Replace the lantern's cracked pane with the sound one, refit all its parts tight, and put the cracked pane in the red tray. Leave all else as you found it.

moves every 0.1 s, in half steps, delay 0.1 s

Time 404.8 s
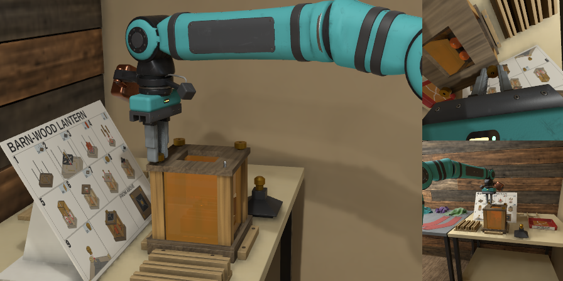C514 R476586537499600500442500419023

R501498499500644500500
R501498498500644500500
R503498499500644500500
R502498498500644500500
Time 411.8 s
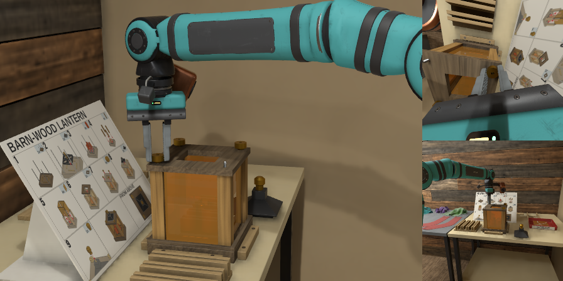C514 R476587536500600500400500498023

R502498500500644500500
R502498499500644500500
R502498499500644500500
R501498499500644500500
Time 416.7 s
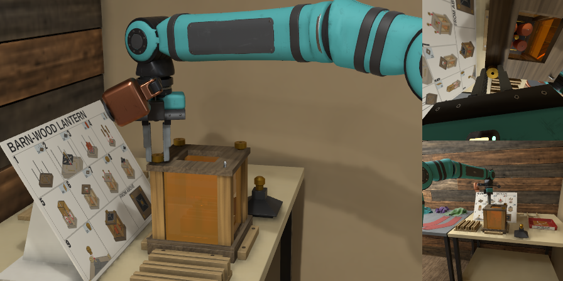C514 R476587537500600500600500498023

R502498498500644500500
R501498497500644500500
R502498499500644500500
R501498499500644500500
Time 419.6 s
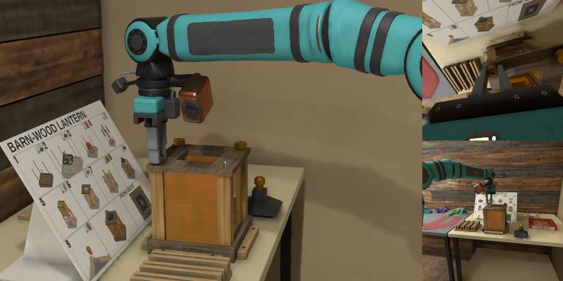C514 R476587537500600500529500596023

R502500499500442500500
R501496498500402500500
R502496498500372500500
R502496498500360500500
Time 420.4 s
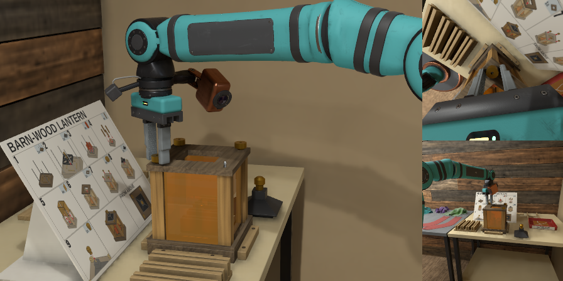C514 R477587537500600499430501571033

R502496496501356502500
R501496497501356502500
R502496498502358500500
R502498498502358500500
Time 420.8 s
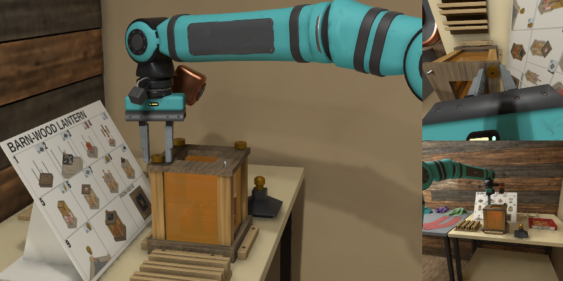C514 R476587537500600499401500486033

R502498499502358500500
R501498498499358502500
R501496498499358502500
R502496499500356500500
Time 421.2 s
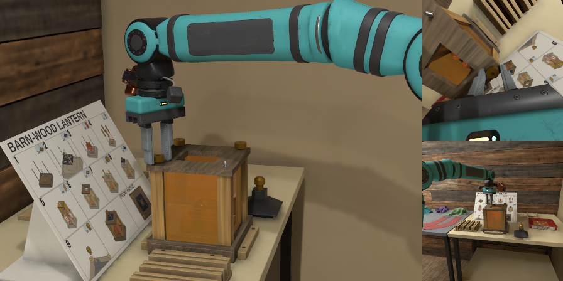C514 R477587537500600500434500425033

R502498499501356502500
R501498498501356502500
R502498498500358502500
R502498498500358500500
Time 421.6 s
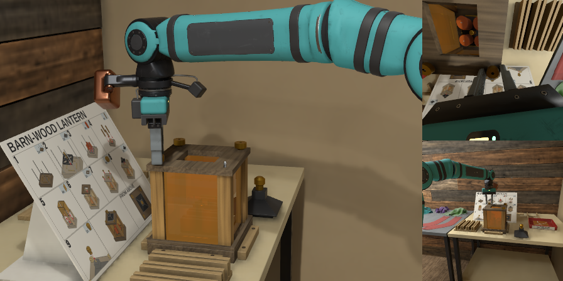C514 R477587537500600500521500402033

R501498498500358500500
R501498498500358500500
R501496499500358500500
R502496499500358500500
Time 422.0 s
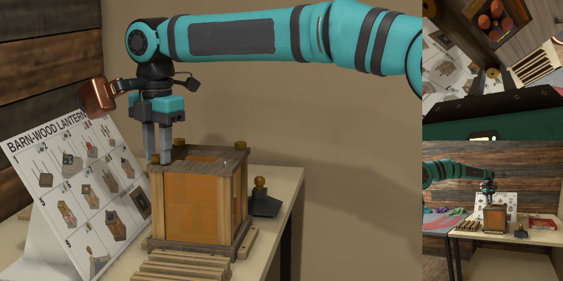C514 R476587537500600500586500449033

R502496499500356500500
R500498498500362500500
R500498498500394500500
R500498498500434498480
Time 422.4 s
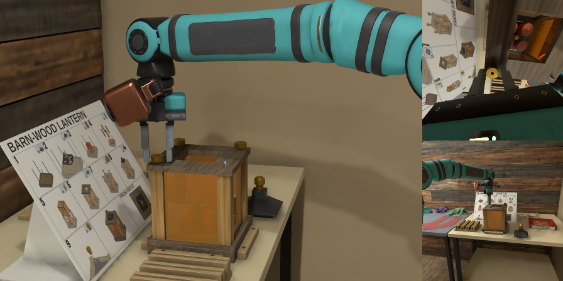C514 R477587537499600500598501518033

R501498498501478498500
R501498498500514500500
R501498498500558500500
R503498499500594500500
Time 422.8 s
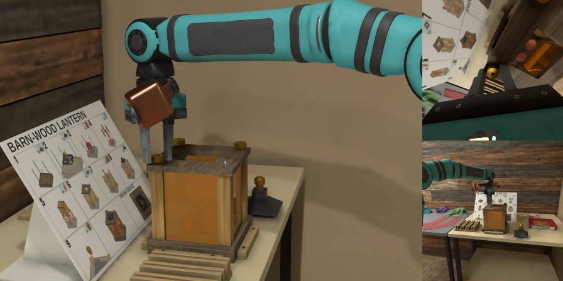C514 R476587537500600500591500542029

R503498499500620500500
R502498498500628500500
R502498498500630500500
R502498498500630500500
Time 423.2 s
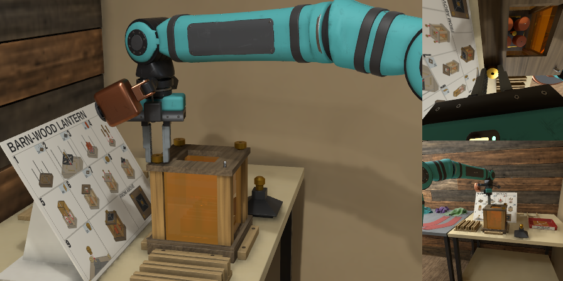C514 R476587537500600500597500475023

R501498497498630501500
R502498499498630501500
R501498499500630500500
R501498498500630500500
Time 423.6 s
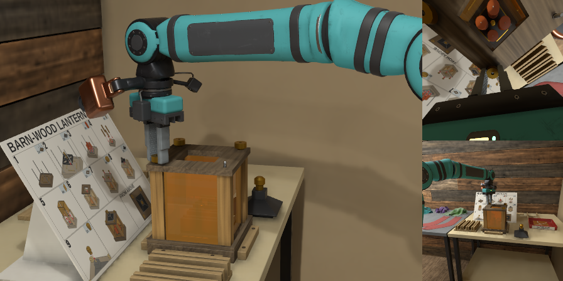C514 R476587537500600500553500416023

R501498498500630500500
R501498498500630500500
R502498498500630500500
R502498498500630500500
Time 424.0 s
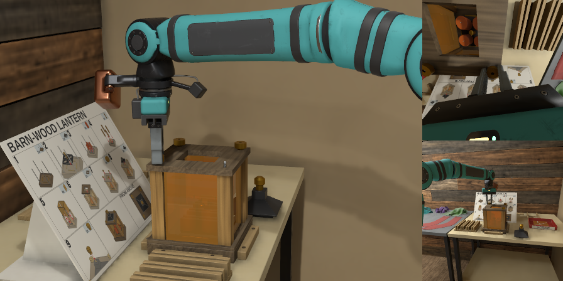C514 R476587537500600500491500400023

R502498499500630500500
R502498499500630500500
R502498499500630500500
R501498499500628500500
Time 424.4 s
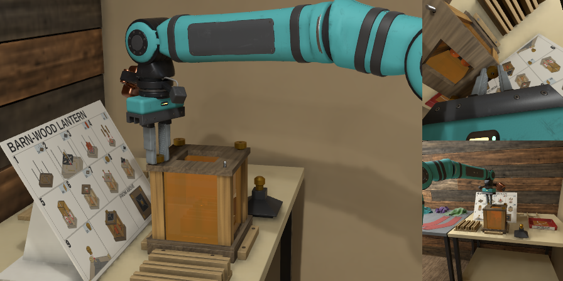C514 R476587537500600500419500441023

R501498498500610500500
R503498499500588500500
R502498498500572500500
R502498500500566500500
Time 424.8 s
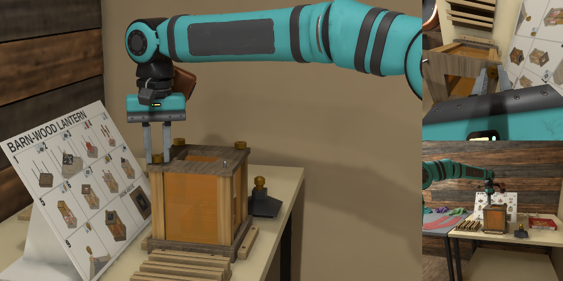C514 R476587537500600500400500498023

R502498500500564500500
R502498500500564500500
R502498500500564500500
R502498499500562500500
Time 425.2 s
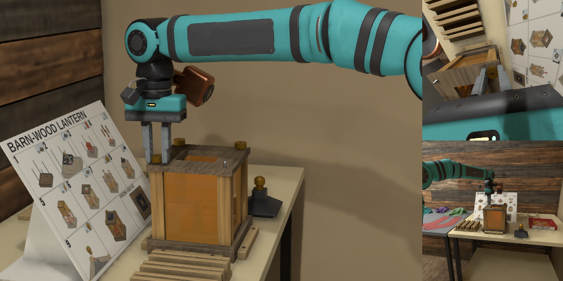C514 R476587537500600500404500530023

R502498499500550500500
R502498499500488500500
hold
hold
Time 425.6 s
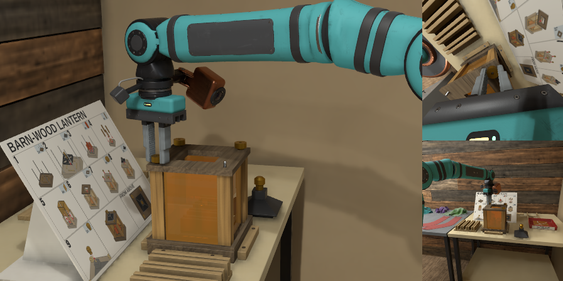C514 R476587537500600500415500553023

hold
hold
R501498497500498500515
hold
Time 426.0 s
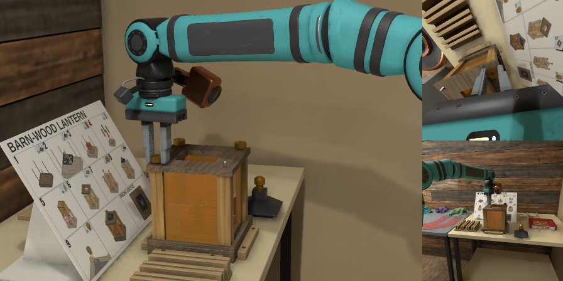C514 R476587537500600500409500542023

hold
hold
R502490499
R502466499
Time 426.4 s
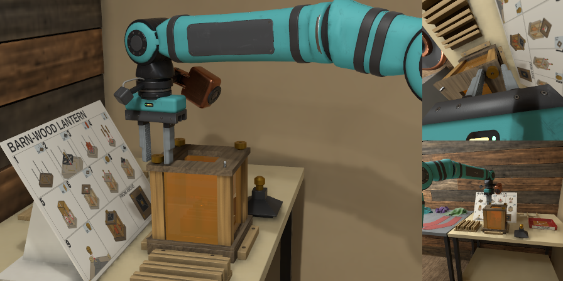C514 R476588537500600500409500542038

R503444501
R506432504
R514434520500500500503
R531450552
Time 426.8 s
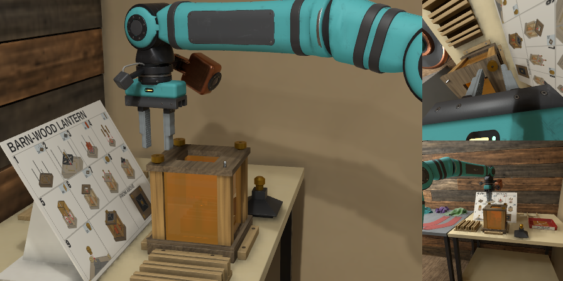C514 R477578538500600500409500542041

R546466585
R559484609
R565500618500494500500
R568514621503480501500
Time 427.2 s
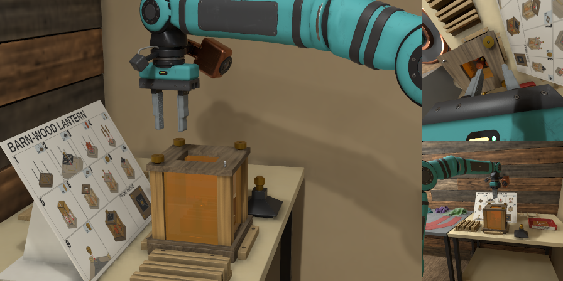C514 R484574551500600500409500542041

R566524620503462501500
R565532618502446499500
R564542618502436499500
R560554615502430500500
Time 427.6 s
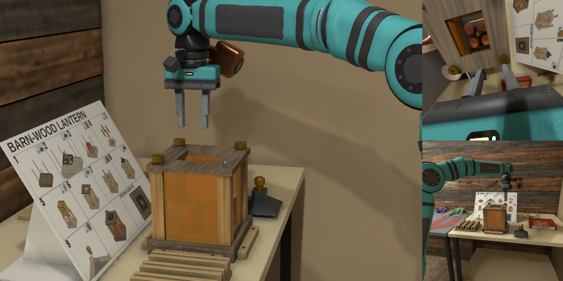C514 R496580574500600500401500516041

R559562608502428500500
R555576599502428500500
R547590587502428500500
R536608564502428500500
